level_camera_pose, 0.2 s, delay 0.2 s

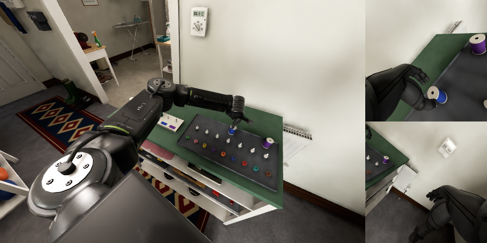R 534 275 -88, 0 100 0, 61 0 79, 81, tips 13 -10 103, 18 89 104, 3 90 105, -11 90 102, -24 88 86. L 282 482 444, 0 100 0, -66 0 -75, 42, tips 12 -12 104, 20 -66 105, 5 -67 105, -8 -34 55, -18 -32 50. Base. Head 38 46. Camera 558, 0 72 70, 100 0 0
R634569228500600500561500579081t500500500i500500500m500500500r500500500l500500500 L570620361500600500434500425042t500500500i500500500m500500500r500500500l500500500 B500500500 E500500

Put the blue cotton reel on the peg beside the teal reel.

E499500
